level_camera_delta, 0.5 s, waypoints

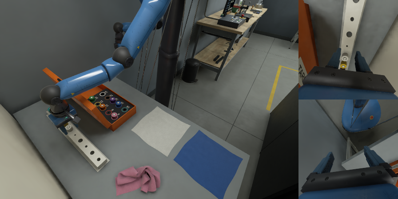R -206 569 1098, 0 100 0, 43 0 -90, 94. L -358 592 410, -6 100 5, -64 0 -77, 45. Base. Camera 701, 3 69 73, 100 -4 0

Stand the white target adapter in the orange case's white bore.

R500500501 L460522540500500500500 B500500500
